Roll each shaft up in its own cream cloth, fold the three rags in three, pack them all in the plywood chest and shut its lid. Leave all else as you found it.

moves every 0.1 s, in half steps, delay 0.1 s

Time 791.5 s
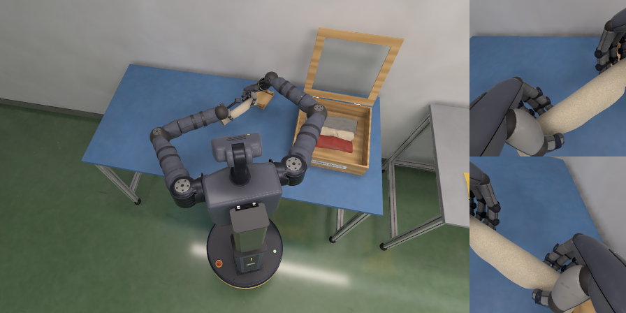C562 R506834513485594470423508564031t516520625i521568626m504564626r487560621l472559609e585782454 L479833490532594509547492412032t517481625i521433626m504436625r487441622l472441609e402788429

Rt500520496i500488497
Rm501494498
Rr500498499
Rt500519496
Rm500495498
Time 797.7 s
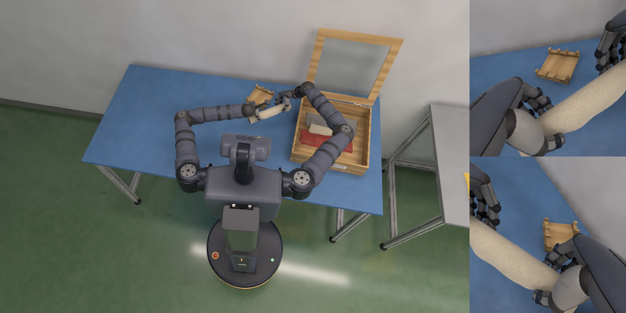C562 R553834503477594475445508583031t515520625i521568626m504564626r487560622l472558609e612782423 L520833490533594499520492402032t518482625i521433626m504436626r487440622l472441609e429788454

Rt501518496 B500500492
Ri499489497m500495498 B500500494
hold
Rr500498499 B500500499
Rt501519496i500488497m500494498 B500500498
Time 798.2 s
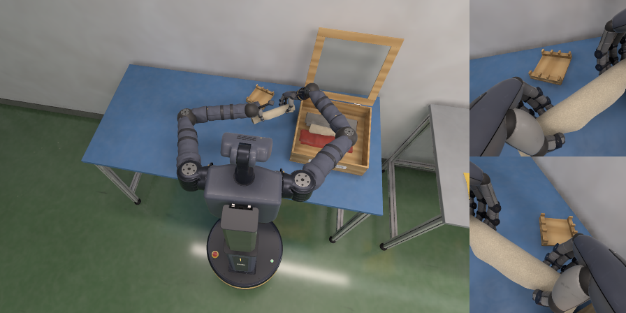C562 R556834502476594476447508584031t515520625i521568626m504564626r487560622l472558609e613782421 L523833489533594498518492402032t518482625i521433626m504436626r487440622l472441609e431788455

Rt501520496i500487497 B500500495
Rt501521496 B500500493
B500500490
Rt501520496i500488497 B500500488
Rt501519496 B500500486
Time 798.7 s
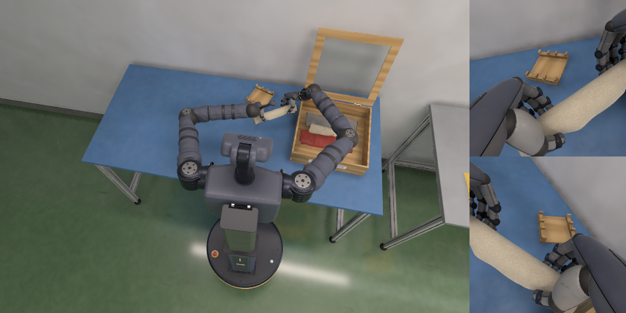C562 R560834501476594477449508586031t515520625i521568626m504563626r487560621l472558609e615782418 L527833489533594497515492401032t518482625i521433626m504436626r487440622l472441609e434789457

Rt501517496i500489497m501495498r501499500 B500500485
Rt501517497 B500500484
Rt501516497 B500500484
Rt501518496 B500500484
Rt501519496 B500500484
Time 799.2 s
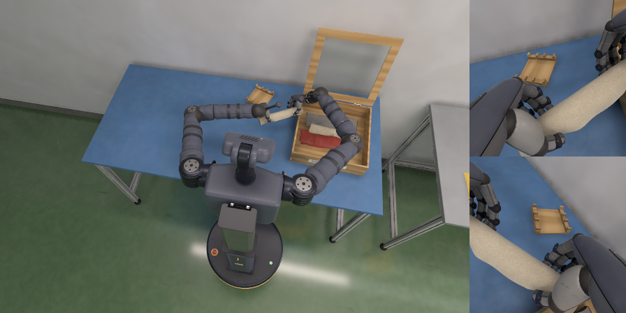C562 R569834497474594478454508589031t515519625i521568626m504563626r488560622l472558609e619782410 L535833487533594495509492401032t518482625i521433626m504436626r487440622l472441609e441789461

Ri499488497 B500500484
Rt501521496 B500500485
Rm500494498r500498499 B500500487
B500500489
B500500491
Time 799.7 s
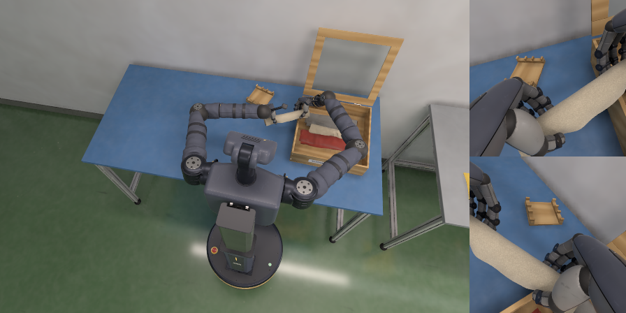C562 R576834493473594479459508591031t515520625i521568626m504563626r488560622l472558609e621782405 L542833485533594494504492400032t519482625i521433626m504436626r487440622l472441609e446789464

Rt501520496m500495498r500499500 B500500493
Rt501519496 B500500495
Rt501518496i500489497
B500500499
B500500497
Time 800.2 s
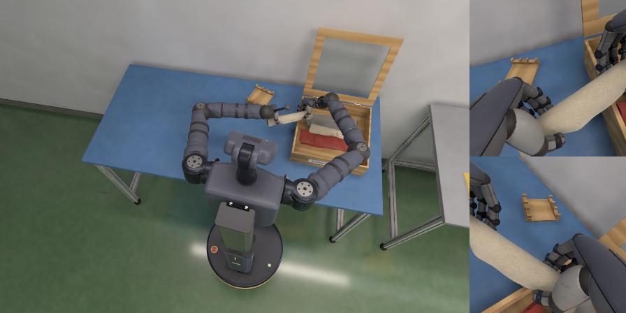C562 R580834491473594480461508592031t515520625i521568626m504563626r488560622l472558609e623782402 L545833483533594493502492400032t519482625i521433626m504436626r487440622l472441609e449789465

Rr500498499 B500500494
Rt501520496i500488497 B500500491
Rt501522495i500487497m500494498 B500500488
B500500486
B500500485
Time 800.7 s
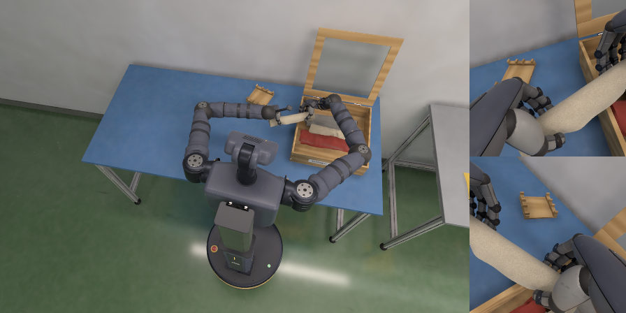C562 R584834488472594481464508593031t515520625i521568626m504563626r488560621l472558609e624782397 L549833482532594492499492400032t519482625i521433626m504436626r487440622l472441609e453789466

B500500485
Rt501521496 B500500484
Rt501520496i499488497m501495498 B500500483
Rt501519496r500499500 B500500483
Rt501519496 B500500485
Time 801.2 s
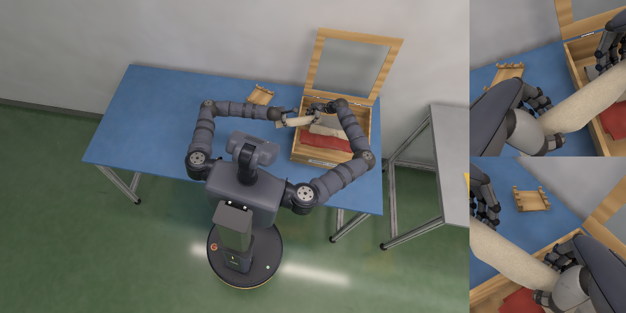C562 R592834483471594483470508595031t515520625i521568626m504563626r488560621l472558609e627782389 L557833479532594490493492401032t519482625i521433626m504436626r487440622l472441609e460789469

Rt501518496i500489497 B500500486
B500500487
B500500489
Rt501519496i499488497r500498499 B500500491
Rt501521496 B500500493
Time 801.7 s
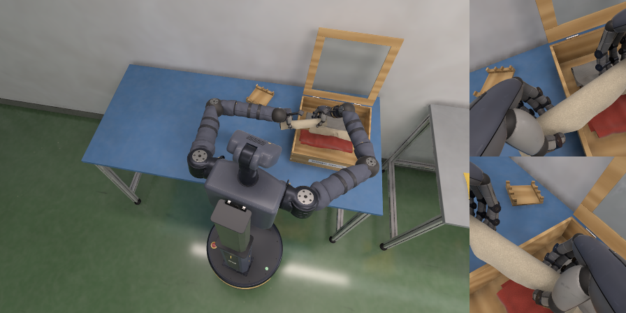C562 R599834478470594484475508596031t515520625i521568626m504563626r487560622l472558609e629782383 L563833475531594488488492401032t519482625i521433626m504436626r487440622l472441609e466789471

Ri499487497m500494498
B500500499
B500500498
Rt501519496i500488497m500495498 B500500496
Rt501518496i500489497r500499500 B500500493
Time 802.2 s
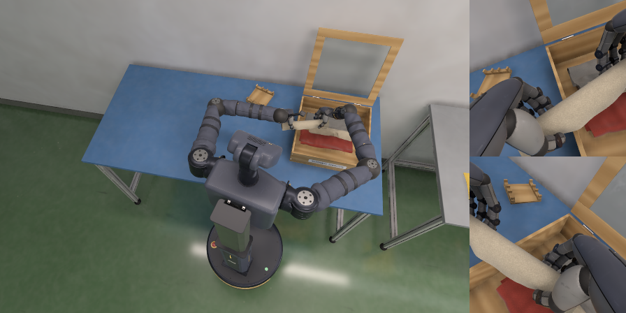C562 R600834477470594484476508597031t515520625i521568626m504563626r487560621l472558609e629782382 L565833475531594488487492401032t519482625i521433626m504436626r487440622l472441609e467789471

Rt501517497 B500500491
Rt501516497i500490497 B500500488
B500500486
Rt501517497 B500500485
Rt501518496i499489497r501498499 B500500485
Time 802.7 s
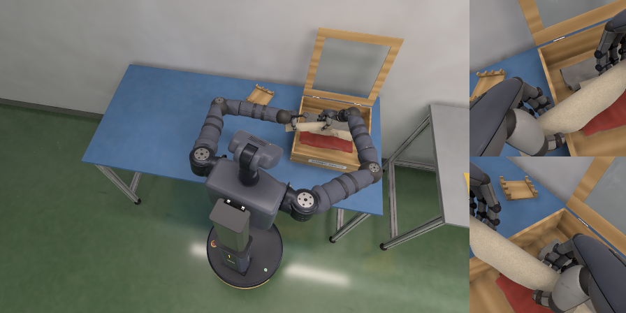C562 R605834472469594486480508598031t515520625i521568626m504563626r487560622l472558609e630782376 L570833472531594487482492402032t519482625i521433626m504436626r487440622l472441609e473789472

Rt501520496i499488497 B500500484
B500500483
Rt501521496 B500500483
Rr500499500 B500500484
Rt501520496 B500500485
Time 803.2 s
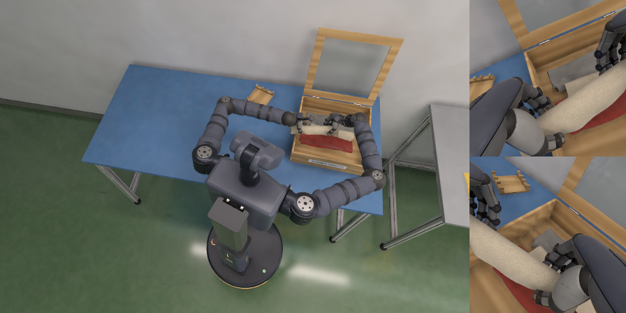C562 R613834465469594488486508599031t515520625i521568626m504563626r488560621l472558609e632782367 L578833467530594485476492403032t519482625i521433626m504436626r487440622l472441609e480789474

B500500487
Rt501519496 B500500489
Rt501518496r500498499 B500500491
Ri500488497 B500500493
B500500496
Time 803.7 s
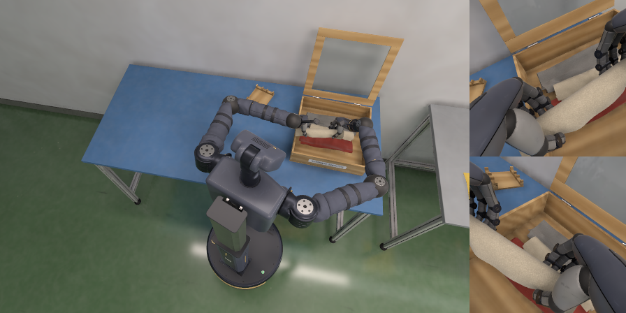C562 R618834460468594489490508599031t515520625i521568626m504563626r488560622l472558609e632782362 L583833463529594483472492404032t519482625i521433626m504436626r487440622l472441609e485789474

hold
Rt501519496 B500500498
Rt501520496 B500500496
B500500493
B500500491
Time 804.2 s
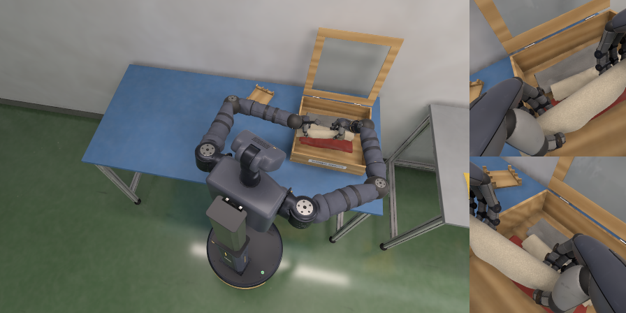C562 R619834459468594489492508599031t515520625i521568626m504563626r488560622l472558609e632782360 L584833462529594483471492405032t519482625i521433626m504436626r487440622l472441609e487789474

B500500489
B500500487
B500500485
B500500484
Rt501519496 B500500483
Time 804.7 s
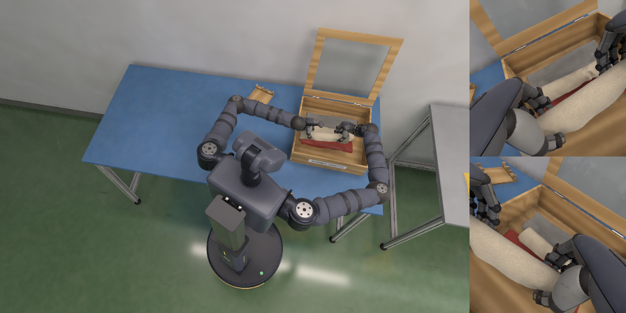C562 R624834452468594491496508600031t515520625i521568626m504563626r487560622l472558609e633782353 L589833458528594482466492406032t519482625i521433626m504436626r487440622l472441609e493789475

B500500483
B500500484
B500500485
B500500486
B500500488
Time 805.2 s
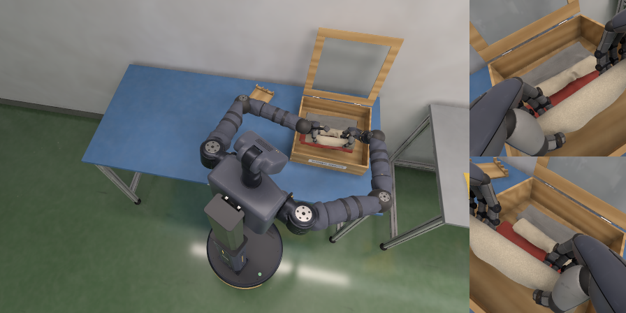C562 R630834444467594493503508600031t515520625i521568626m504563626r488560621l472558609e633782345 L596833452527594480460492409032t519482625i521433626m504436626r487440622l472441609e501789475

B500500490
B500500492
B500500495
hold
hold
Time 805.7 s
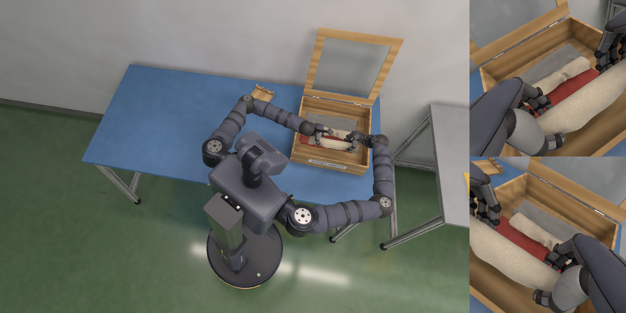C562 R633834440467594494506508600031t515520625i521568626m504563626r488560621l472558609e632782342 L599833449526594479458492410032t519482625i521433626m504436626r487440622l472441609e504789475

hold
hold
hold
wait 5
R500502500497500500500 L497504500497500500500
R499508502496500499500 L496512502494502501500
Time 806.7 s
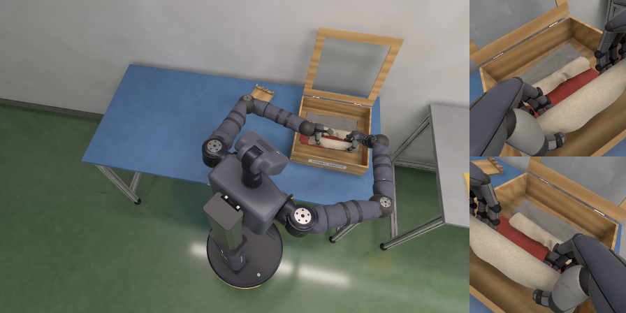C562 R633834441467594494506508599031t515520625i521568626m504563626r488560621l472558609e632782342 L599833449526594479458492410032t519482625i521433626m504436626r487440622l472441609e504789475

R499520502494500501500 L498522503
R499528502 L498528503496500502500
R499536502496500502500 L498536503496500502500
R500542500 L499542502496502502500
R500546500497500500500 L499546502
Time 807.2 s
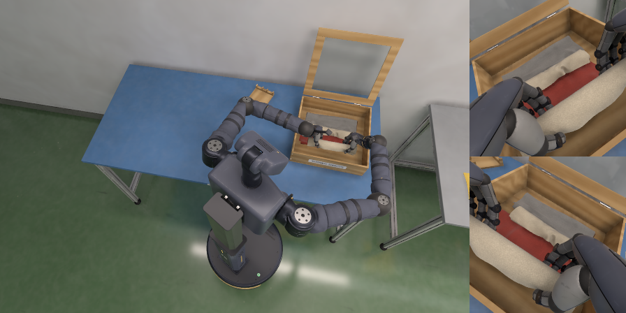C562 R633840441466594490506513599031t515520625i521568626m504563626r488560621l472558609e632785345 L598840449525594475458488410032t520482625i521433626m504436626r487440622l472441609e502793475

R500546500 L498548499e498520496
R498544499 L497546500e498520496
R498542499 L497544500e496524495
R500538500 L497538500e496522495
R500532500 L500532500e498514496
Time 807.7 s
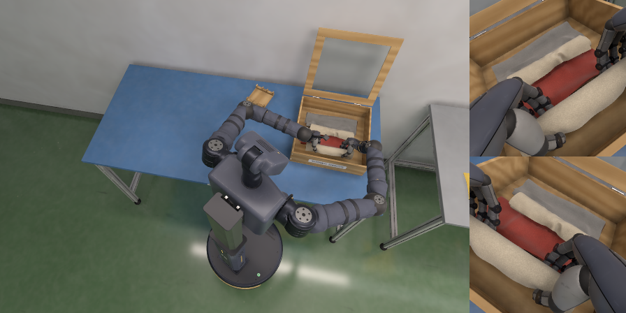C562 R632854441466593489505514599030t515520625i521568626m504563626r488560621l472558609e630792347 L598854450524593474457486411032t520482625i521433626m504436626r487440622l472441609e502800473

R500524500 L500524500e500510497
R500514500 L498514499e498506499
R498504499
hold
L498498499
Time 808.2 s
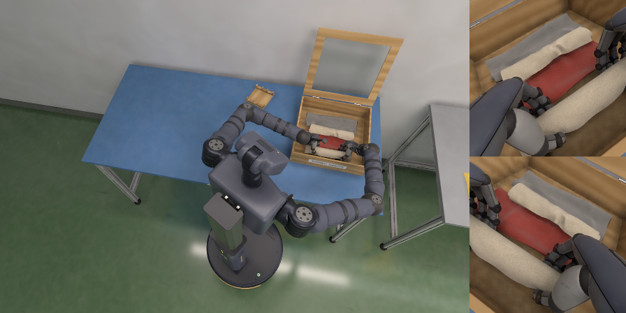C562 R633859441466593489506514599031t515520625i521568626m504563626r488560621l472558609e629794347 L598859450524593474457486411032t520482625i521433626m504436626r487440622l472441609e502802472

hold
hold
hold
hold
hold
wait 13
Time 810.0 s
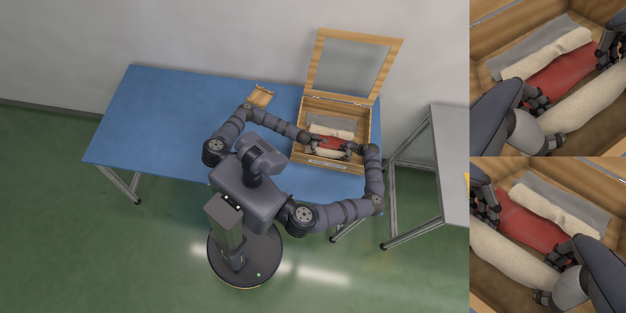C562 R632859441466593489506514599031t515520625i521568626m504563626r488560621l472558609e629794347 L598859450524593474457486411032t520481625i521433626m504436626r487440622l472441609e502802472

hold
hold
Rt501520496
hold
hold
Rt501519496
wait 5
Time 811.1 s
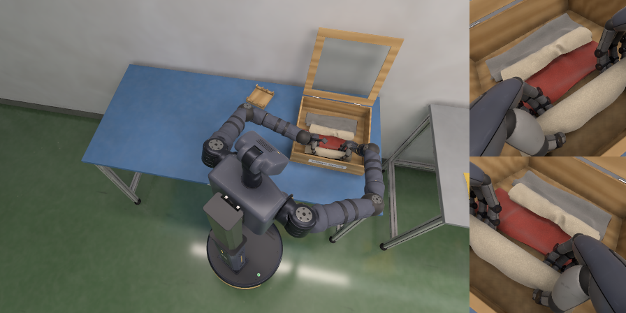C562 R633859441466593489506514599031t516520625i521568626m504563626r488560621l472558609e629794347 L598859450524593474457486411032t520481625i521433626m504436626r487440622l472441609e502802472

hold
hold
hold
hold
hold
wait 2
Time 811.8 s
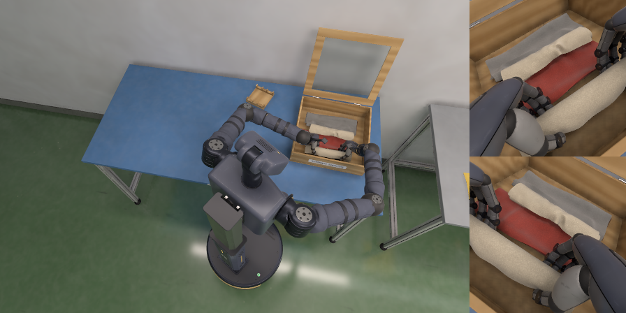C562 R633859441466593489506514599031t516520625i521568626m504563626r487560621l472558609e629794347 L598859450524593474457486411032t520481625i521433626m504436626r487440622l472441609e502802472

hold
hold
hold
hold
hold
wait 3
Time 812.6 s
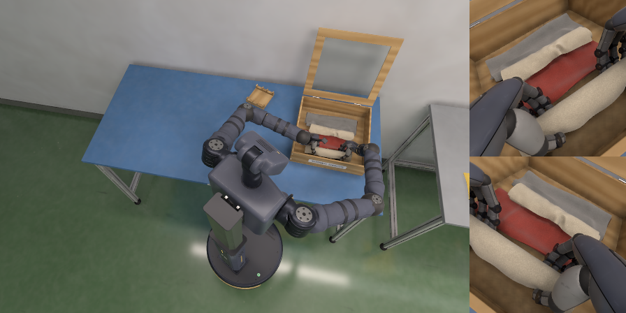C562 R633859441466593489506514599031t516520625i521568626m504563626r487560621l472558609e629794347 L598859450524593474457486411032t519481625i521433626m504436626r487440622l472441609e502802472

hold
hold
hold
hold
hold
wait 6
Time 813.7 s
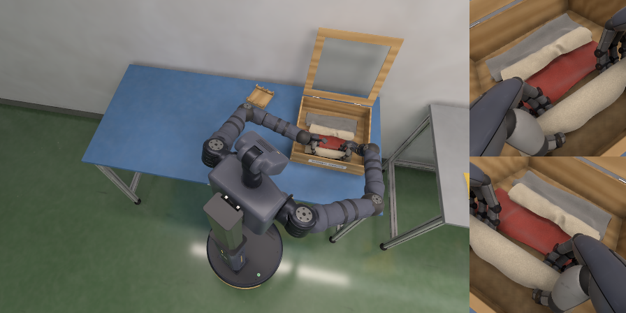C562 R633859441466593489506514599031t516520625i521568626m504563626r487560621l472558609e629794347 L598859450524593474457486411032t519481625i521433626m504436626r487440622l472441609e502802472

hold
R500508500 L498506499
R500516500 L498516499
R498520499 L500520500
R500516500 L499516502
R500512500 L498514499
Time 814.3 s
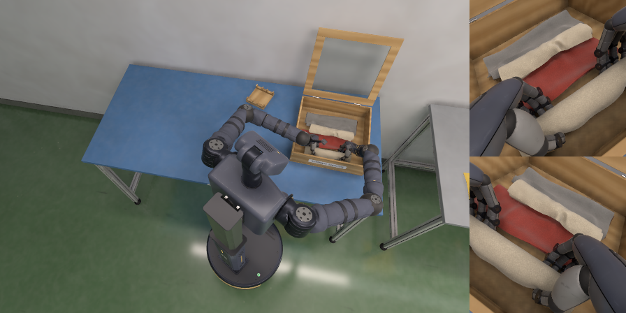C562 R633863441466593489506514599031t516520625i521568626m504564626r487560621l472558609e629797348 L598863450524593474457486411032t519481625i521433626m504436626r487440622l472441609e502804472

R498510499 L498510499
R498508499 L498508499
R500506500 L498504499
Rr500499500 L498502499
L500504500
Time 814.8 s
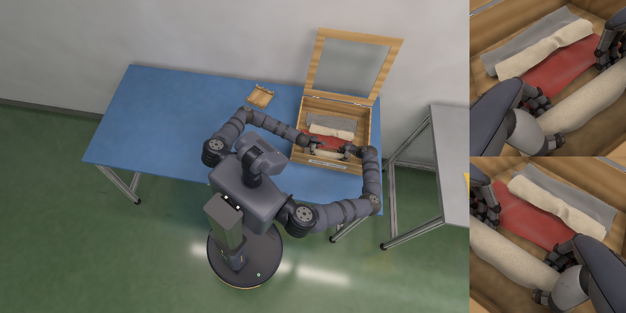C562 R632865441466593489506514599031t517520625i521568626m504563626r488559621l472558609e628798349 L598865450525593474457487411032t519481625i521433626m504436626r487440622l472441609e502805471

hold
hold
hold
hold
hold
